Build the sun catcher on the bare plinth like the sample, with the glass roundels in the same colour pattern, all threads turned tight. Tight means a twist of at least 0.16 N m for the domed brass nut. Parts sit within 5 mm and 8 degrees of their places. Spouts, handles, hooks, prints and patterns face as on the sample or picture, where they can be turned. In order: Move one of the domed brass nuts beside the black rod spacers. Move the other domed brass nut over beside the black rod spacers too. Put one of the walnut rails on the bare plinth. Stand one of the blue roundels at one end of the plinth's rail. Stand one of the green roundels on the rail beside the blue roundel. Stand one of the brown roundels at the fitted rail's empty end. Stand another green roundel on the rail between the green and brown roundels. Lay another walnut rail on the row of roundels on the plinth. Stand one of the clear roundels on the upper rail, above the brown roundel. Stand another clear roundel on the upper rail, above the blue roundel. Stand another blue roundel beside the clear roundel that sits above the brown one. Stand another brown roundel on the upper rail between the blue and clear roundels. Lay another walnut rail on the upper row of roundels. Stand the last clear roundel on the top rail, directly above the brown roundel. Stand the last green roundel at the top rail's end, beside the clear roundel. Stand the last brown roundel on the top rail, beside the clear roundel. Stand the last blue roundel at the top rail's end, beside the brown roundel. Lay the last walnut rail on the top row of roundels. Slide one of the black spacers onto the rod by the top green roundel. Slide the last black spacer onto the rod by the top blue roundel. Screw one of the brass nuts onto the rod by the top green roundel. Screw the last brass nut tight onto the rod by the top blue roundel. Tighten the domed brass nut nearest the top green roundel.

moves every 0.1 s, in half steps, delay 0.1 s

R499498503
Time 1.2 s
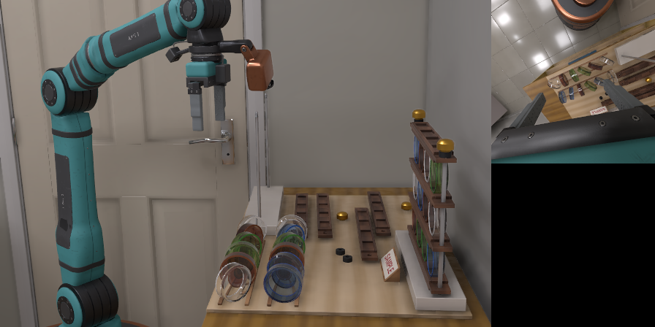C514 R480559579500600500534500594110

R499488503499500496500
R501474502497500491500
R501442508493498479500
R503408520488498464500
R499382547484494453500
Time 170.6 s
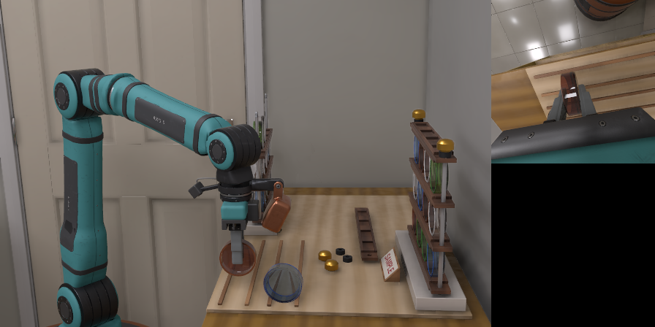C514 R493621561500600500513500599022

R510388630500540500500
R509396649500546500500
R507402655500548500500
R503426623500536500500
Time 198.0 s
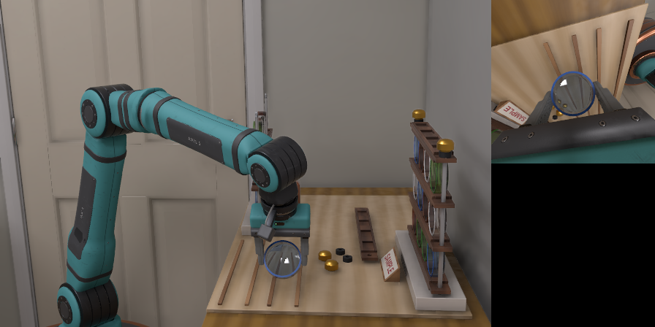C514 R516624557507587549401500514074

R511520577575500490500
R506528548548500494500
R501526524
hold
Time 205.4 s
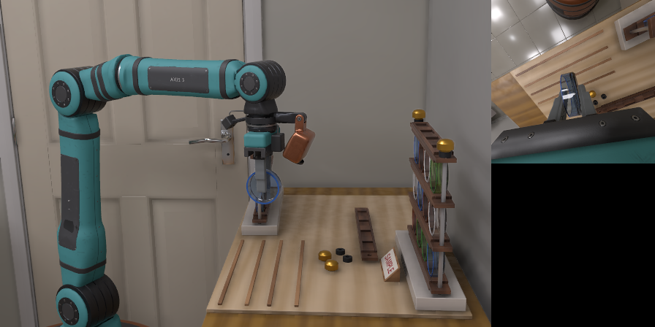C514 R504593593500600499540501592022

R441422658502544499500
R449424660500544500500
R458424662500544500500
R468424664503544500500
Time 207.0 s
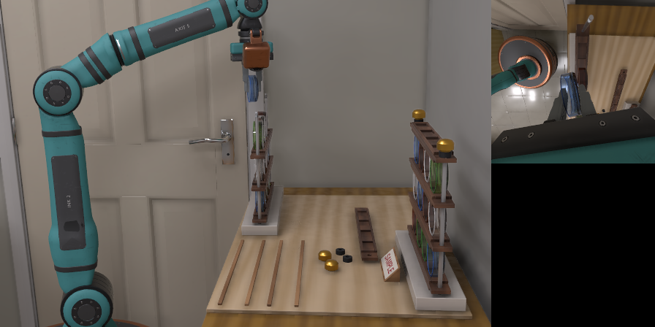C514 R508558697500600499600500504022

R530602554502524500500
R513592525502512500500
R505562508
R500532502
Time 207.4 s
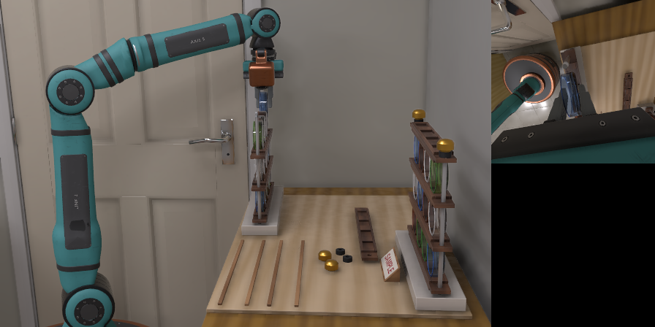C514 R513573706500600500599500490022

hold
hold
hold
hold
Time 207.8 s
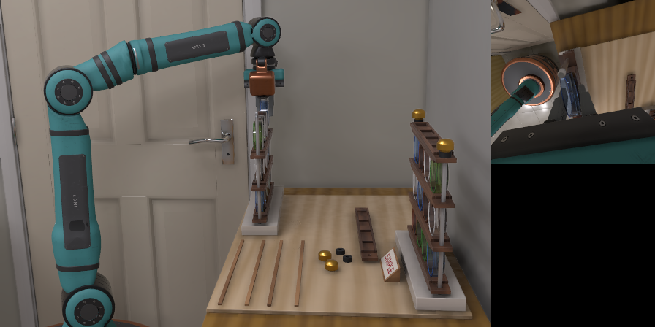C514 R513576707500600500599500489022

hold
hold
R495498494
hold
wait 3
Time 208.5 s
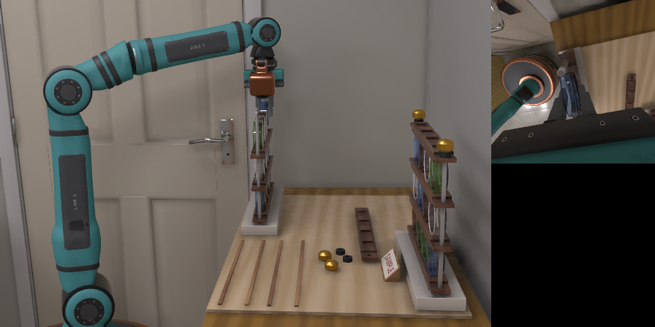C514 R513576706500600500599500489022

R498504498
R498512498
R496518498
R496520498
R496516498
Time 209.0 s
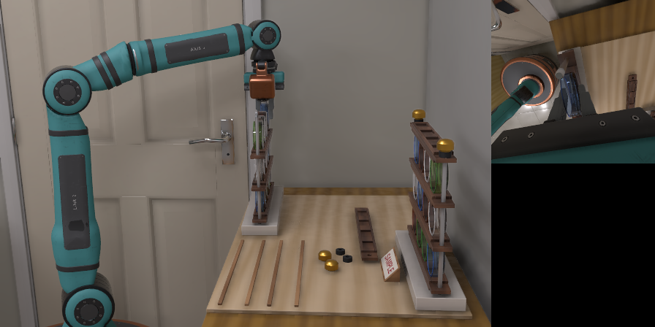C514 R513579706500600500599500489022

R498512498
R498506498
hold
hold
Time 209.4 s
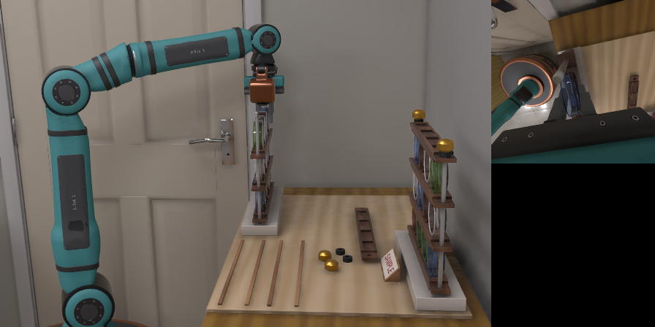C514 R513581706500600500599500489022

R498498498500500500519
hold
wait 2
R496496498
R496482498
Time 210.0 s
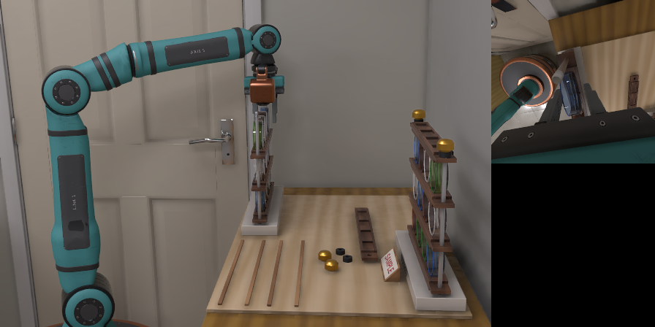C514 R513581706500600500599500489041

R496462498
R497424490498492500500
R495396476494478501500
R498388444490450499500
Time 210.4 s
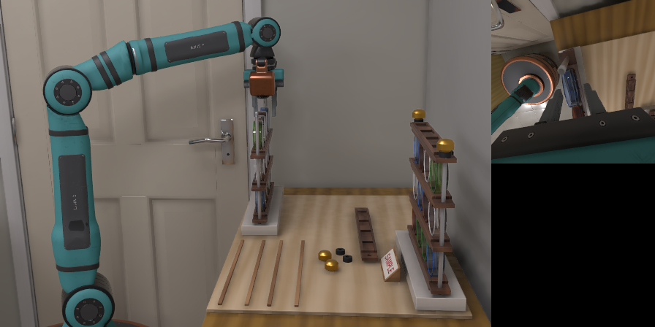C514 R513571705500600499600500493041

R502400410484422497500
R514430380480400494500
R526462364477390491500
R543492356478388488500
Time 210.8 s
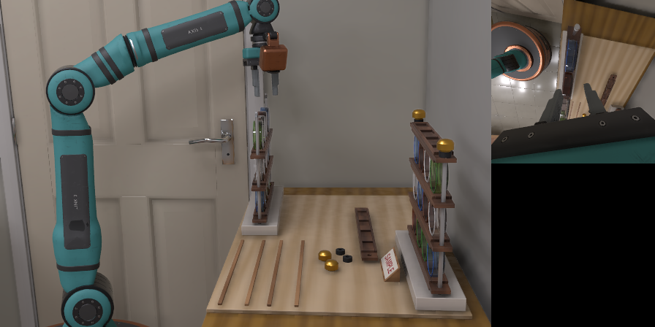C514 R515558689505599491591499541041

R557514352479388484500
R569532354482392481500
R579544359483394480500
R586556364487398477500
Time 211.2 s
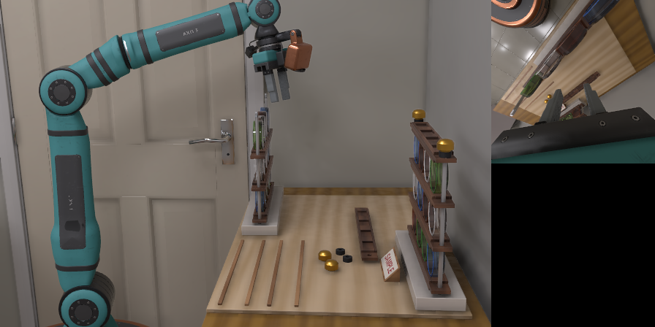C514 R526562666521597489551499586041

R592564372490398476500
R594572380496400474500
R594580388498398476500
R593586400502398476500
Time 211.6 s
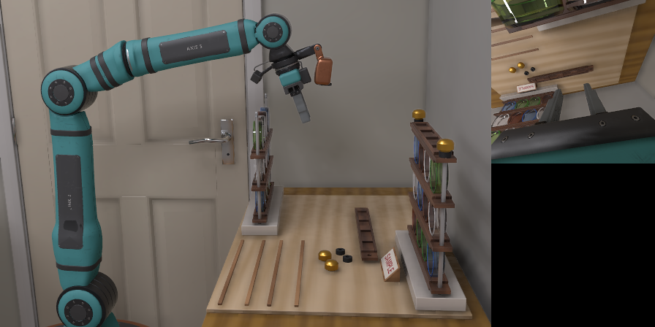C514 R541573646535593503496499600041

R590592412505398476500
R586600425509396475500
R581606437512394477500
R578614450515390481500
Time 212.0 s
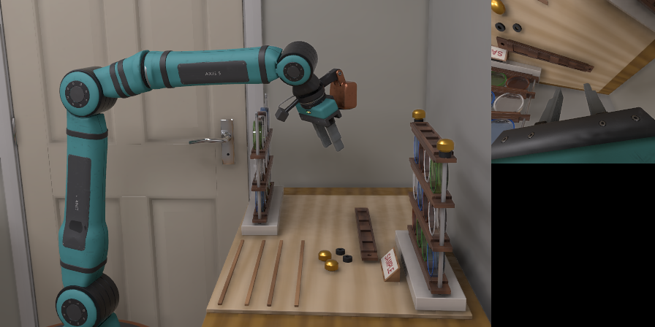C514 R556590633538588529441499581041

R573618462517390483500
R565620472518394487500
R553618481520402490500
R536598491515428494500
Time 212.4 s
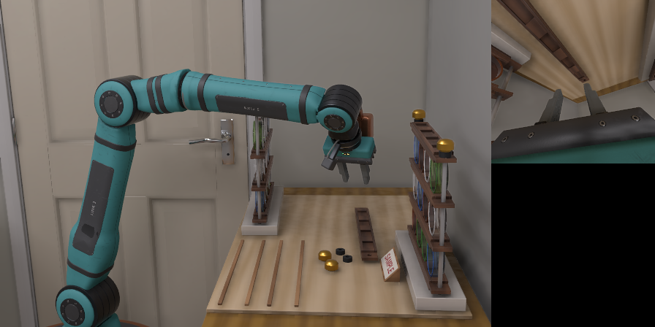C514 R567609627519581555406500533041

R520574497509454497500
R506542501504478499500
hold
hold
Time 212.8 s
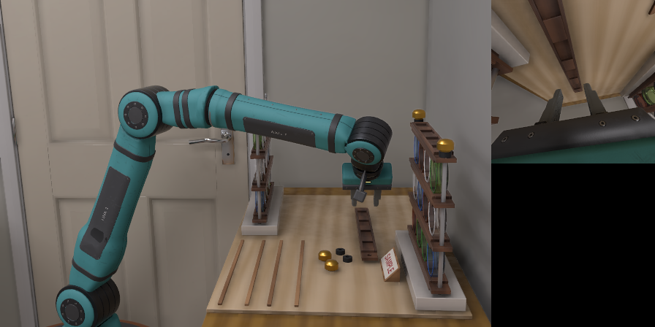C514 R570619627508579561401500513041

hold
hold
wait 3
R501496504
hold
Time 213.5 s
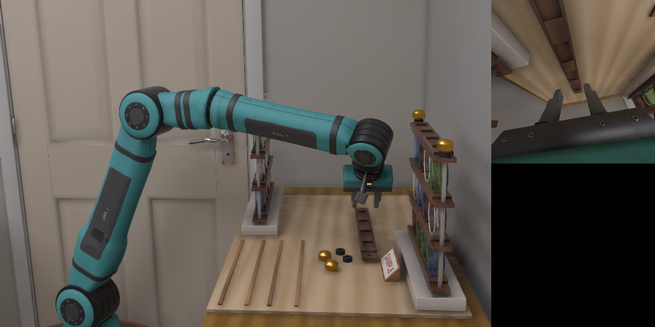C514 R570620627508579561401500513041

hold
R498498502
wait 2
R498508500
R498522500
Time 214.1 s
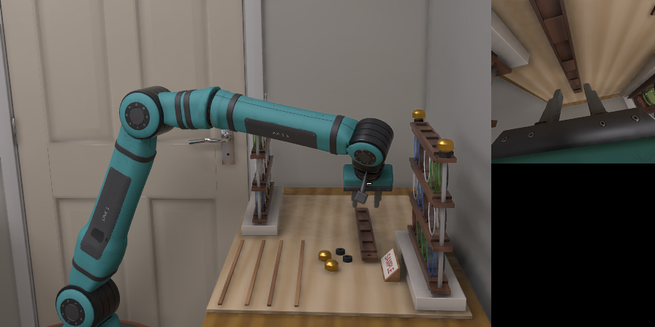C514 R570620627508579561401500513041

R498544500
R498562500
R498568500
R498564500
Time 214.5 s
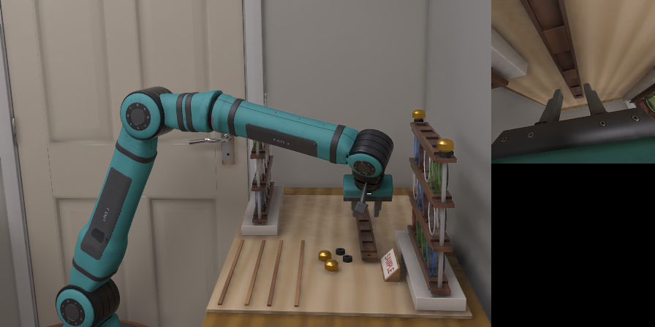C514 R570629627508579561401500513041

R496552501
R496540501
R498524500
hold
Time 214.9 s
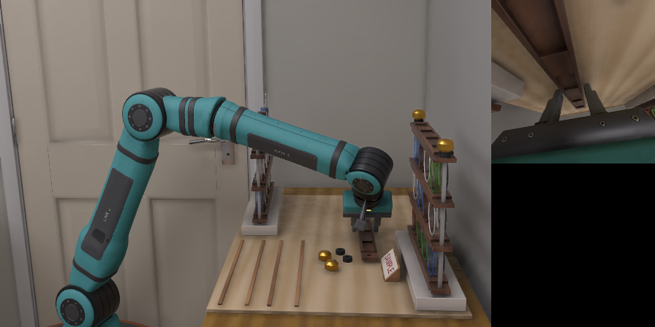C514 R570636627508579561401500513041

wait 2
R498498502
hold
R498498502500500500460
hold
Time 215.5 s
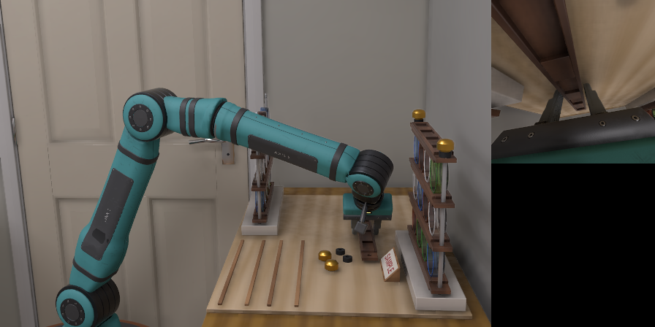C514 R570637627508579561401500513035

hold
hold
R498490500
R498476500
R492448497
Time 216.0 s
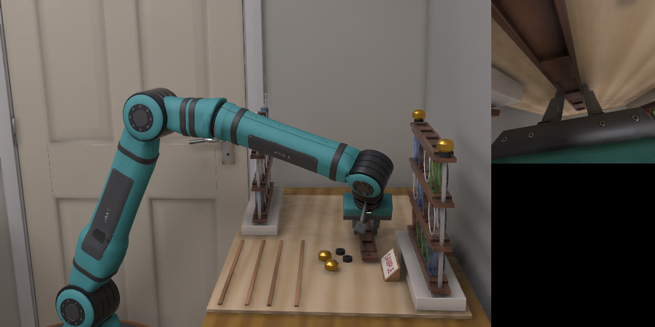C514 R570636627508579561401500513035

R478416489
R459386493
R437368508
R422362532
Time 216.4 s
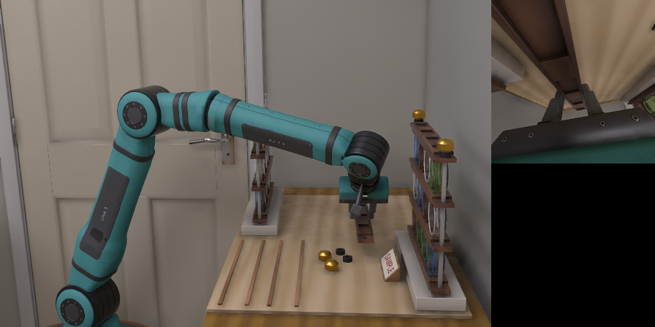C514 R565621626508579561401500513035

R417364557
R419370577500498500500
R423374591
R426378596
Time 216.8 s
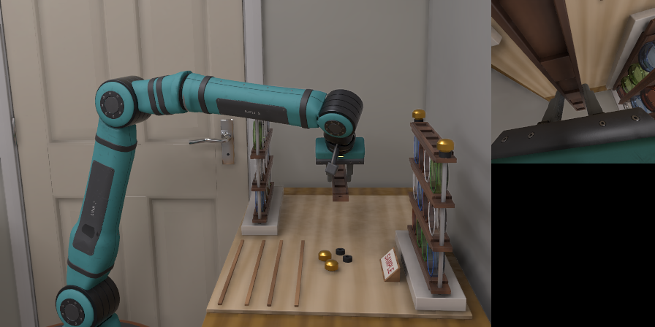C514 R552599637508579561401500512035

R426378600
R424380600
R422382602
R420384601
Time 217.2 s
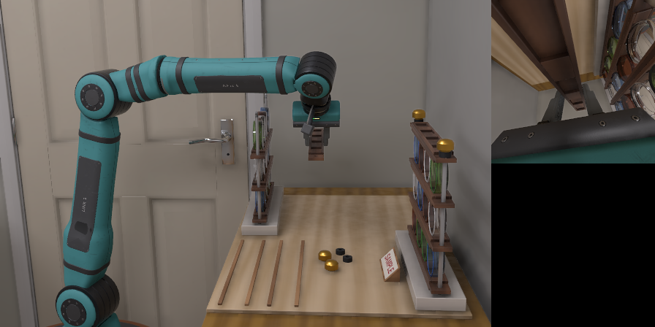C514 R540580653507579561401500512035

R416386601502498500500
R409390596
R398394591
R394410577
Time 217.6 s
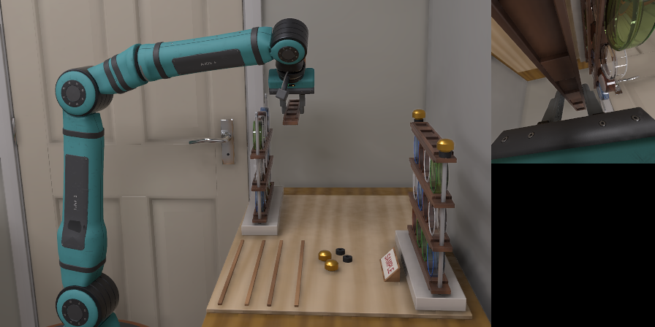C514 R526562669507579561401500512035

R394434561
R414468538500498500500
R444498521
R471512507
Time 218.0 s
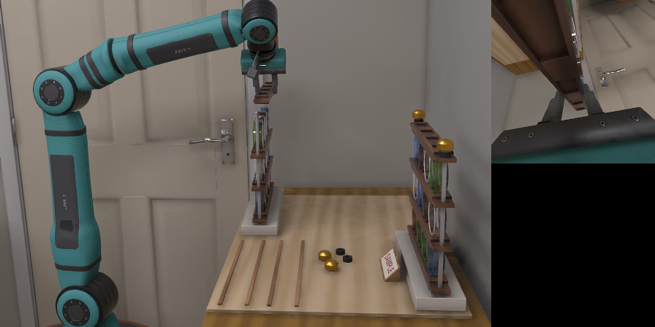C514 R511555677507579561401500511035

hold
hold
R496498500
hold
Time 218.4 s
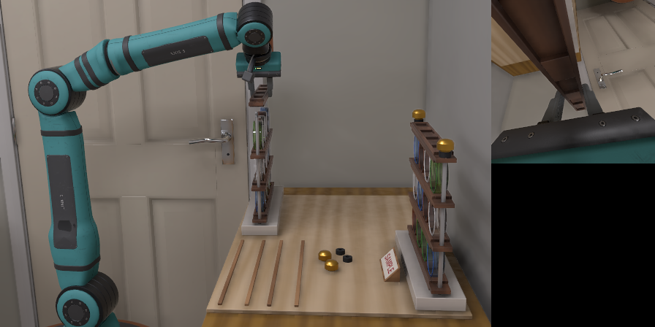C514 R510557677506579561401500511035

hold
R498502500
R498506500
R498512500
R498516500
R496518500
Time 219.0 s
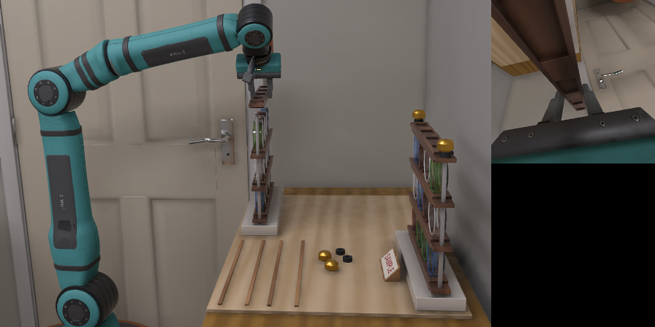C514 R510558677507579561401500511035

R496518500
R496518500
R498518500
R498516500
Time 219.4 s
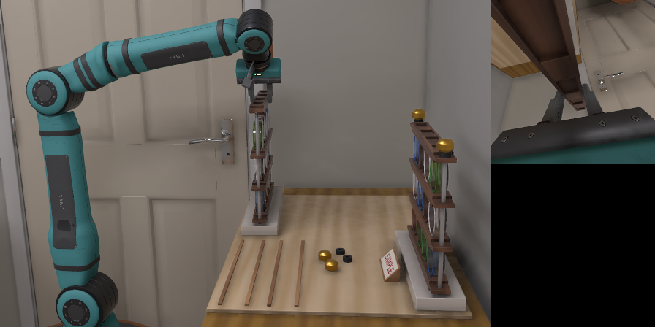C514 R510561678507579561401500511035

R498514500
R498510500
R498508500
hold
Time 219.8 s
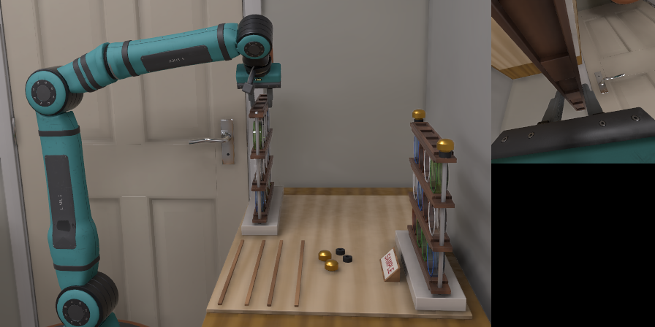C514 R510564678507579561401500511035

R498502500
hold
hold
hold
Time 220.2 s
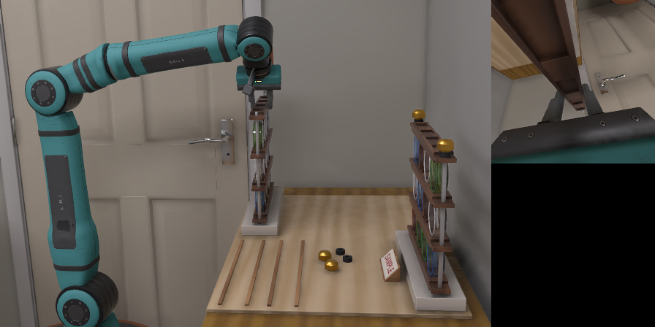C514 R510565678507579561401500511035

R498502500
R498508500
R498514500
R498516500
R498516498
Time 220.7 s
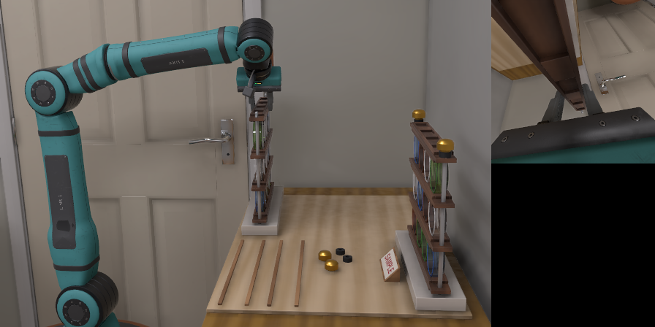C514 R510567678506579561401500511035

R498514498
R498510500
R498506500
hold
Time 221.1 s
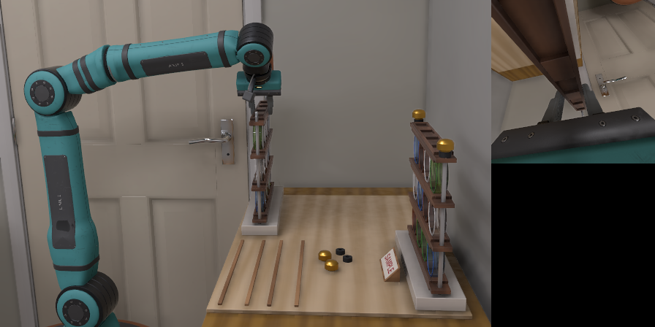C514 R510568677507579561401500511035

hold
R498504502498500500510
R498502502498500500508
R498500502
R496490500
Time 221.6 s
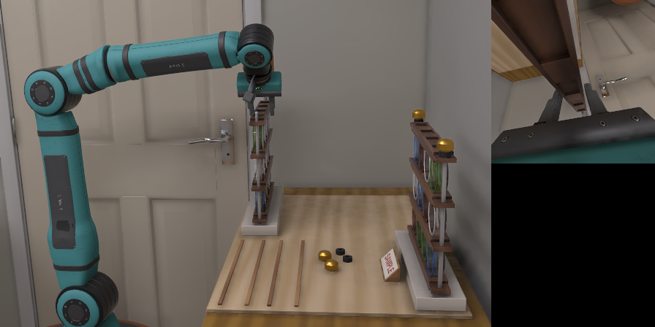C514 R510569677506579561401500511043

R496474500
R502456496
R518442476498500500500
R541440449494500501500
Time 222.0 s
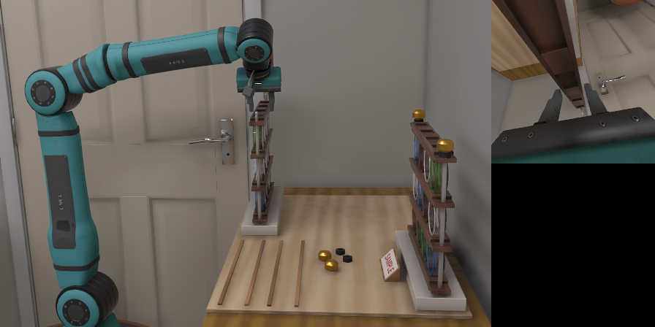C514 R511564677507579560401500511043

R567460412488500501500
R588488384484500502500
R592528365480500502500
R588560362478500502500
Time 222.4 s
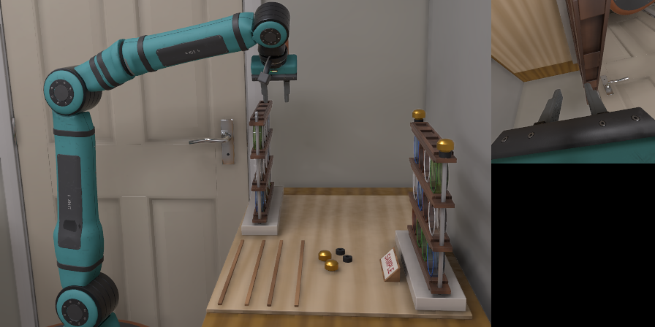C514 R523560660506584554401500511043

R572590366478500502500
R559610373478500502500
R549626376478500502500
R545632380480500500500
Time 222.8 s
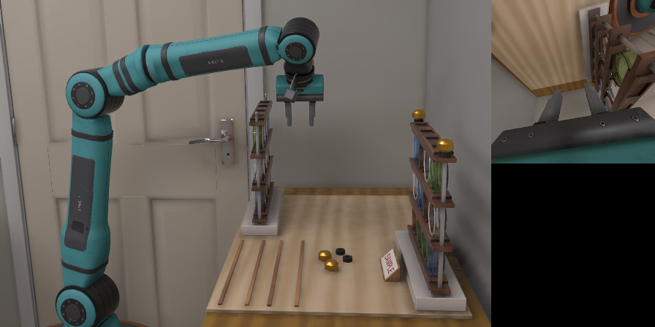C514 R535576639504590544401499511043

R543632379480500500500
R543632379480500500500
R543630377482500502500
R545628378482500502500
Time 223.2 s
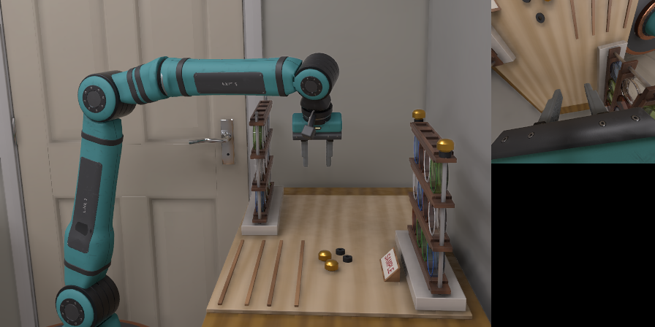C514 R542598619504594535401500511043

R544622385484500502500
R539614397484500502500
R528592423
R517568450492500499500
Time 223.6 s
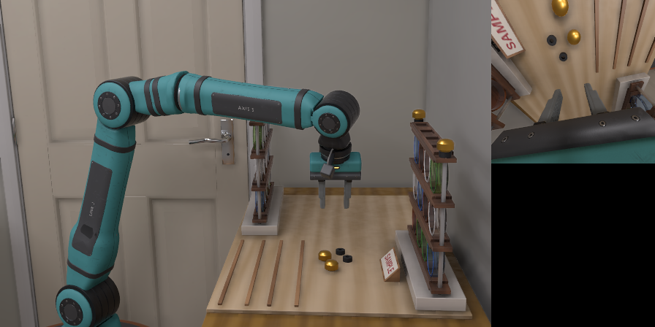C514 R549617602502596528401499511043

R507538475
hold
hold
hold
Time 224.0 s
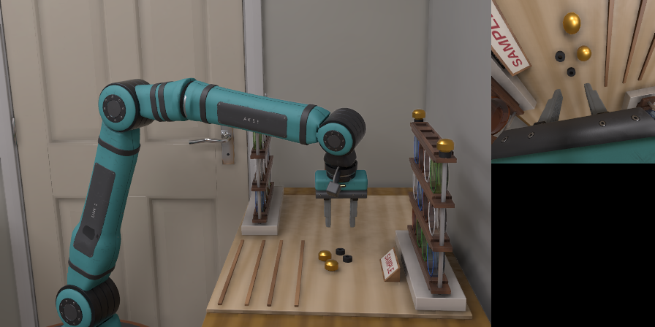C514 R550622598503597526401500511043

hold
R498514502500500500490
R498532502
R498558502
R498572502
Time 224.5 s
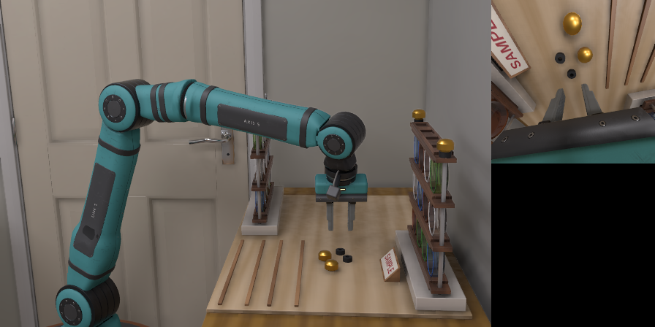C514 R550627598503597526401500511033

R498572502
R496560502
R498536500
R498516500
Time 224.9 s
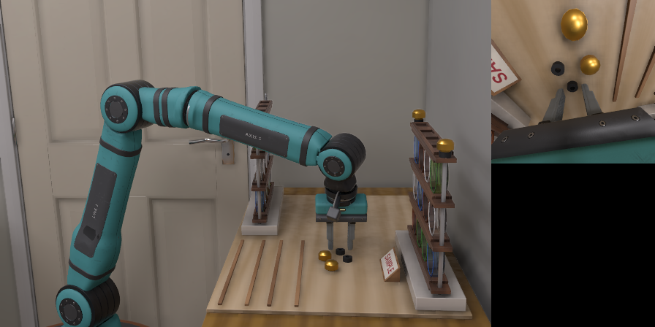C514 R550637599503596526401500511033

hold
hold
hold
R498498502500500500467
hold
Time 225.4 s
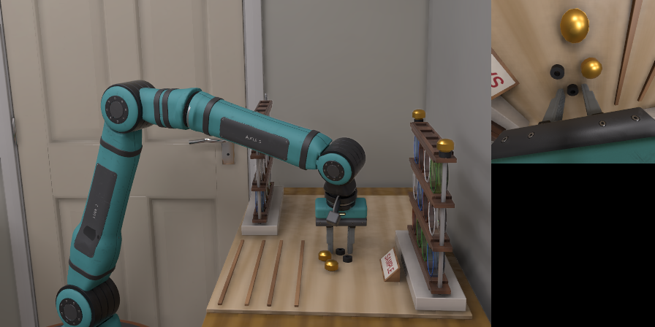C514 R550638598503597526401500511027

hold
hold
R498490500
R498476500
R493448507
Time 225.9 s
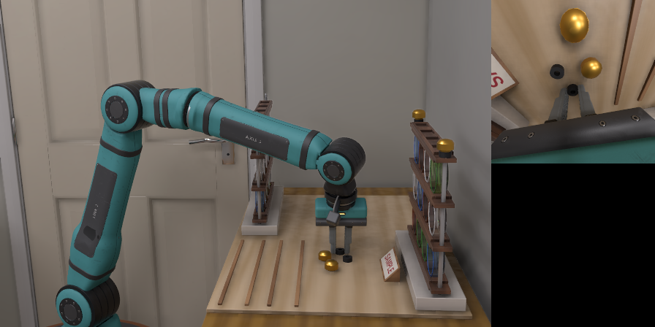C514 R550637598503596526401500511020

R482416516
R465386530
R446368544
R434360555
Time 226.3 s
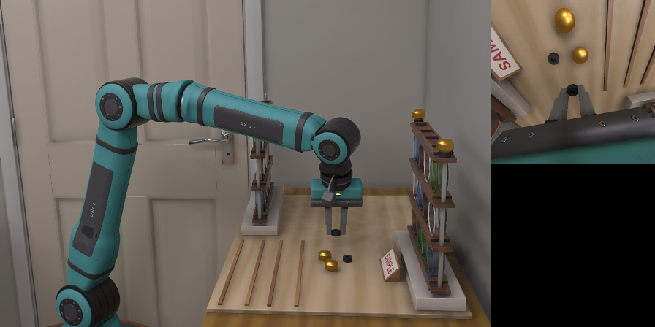C514 R546622602503597526401500511020

R426358560
R424356560
R426356558
R430352556
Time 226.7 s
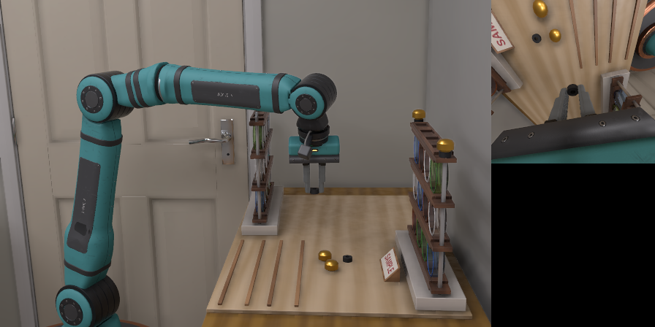C514 R534599611503597526401500511020

R431352554
R433350553
R433352553
R428358560
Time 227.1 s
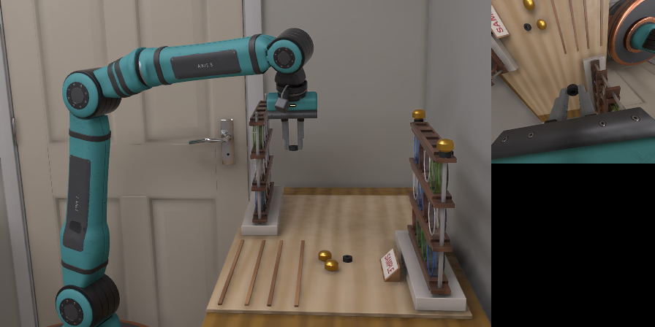C514 R523575620503597526401500511020

R421370569
R416396575
R419432573
R436470559
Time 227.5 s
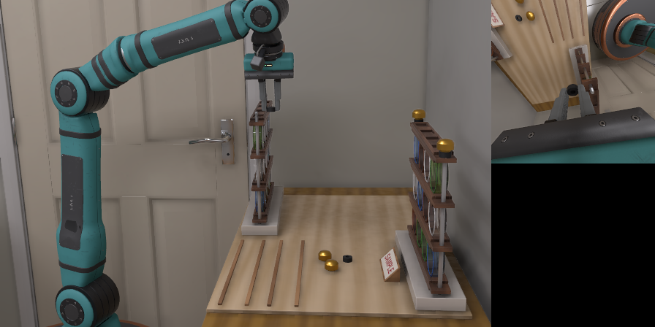C514 R511556631503597526401500511020

R460504539
R480516518
R491516507
hold
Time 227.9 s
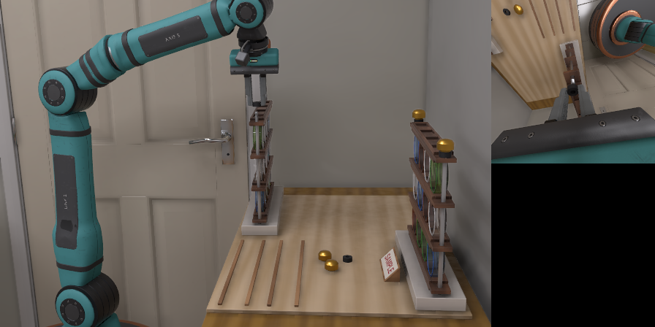C514 R506558636503596526401500511020

hold
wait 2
R498502502
R498506502
R498508502
